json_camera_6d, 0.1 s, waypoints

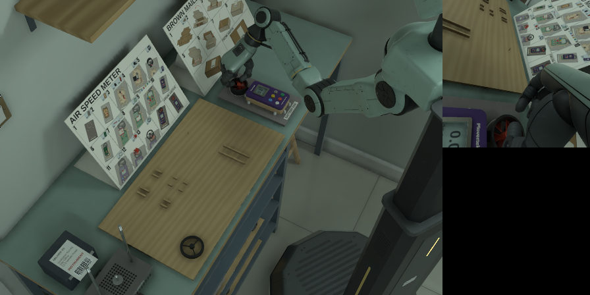R 55 -231 1952, 0 57 82, -87 40 -28, 9, tips 22 36 129, 24 77 131, 8 52 89, -13 48 79. Base. Camera 2288, -1 -59 -81
{"arm": {"position": [0.055, -0.231, 1.952], "rotation": [0.486, 0.719, -0.497, -0.874, 0.400, -0.275], "gripper": 0.009, "thumb": [0.022, 0.036, 0.129], "index": [0.024, 0.077, 0.131], "middle": [0.008, 0.052, 0.089], "ring": [-0.013, 0.048, 0.079]}, "base": [0.000, 0.000, 0.000]}

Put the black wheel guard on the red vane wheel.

{"arm": {"position": [0.038, -0.175, 1.910], "rotation": [0.390, 0.754, -0.529, -0.921, 0.321, -0.221], "gripper": 0.009, "thumb": [0.023, 0.036, 0.129], "index": [0.024, 0.076, 0.131], "middle": [0.008, 0.052, 0.089], "ring": [-0.013, 0.049, 0.078]}, "base": [0.000, 0.000, 0.000]}
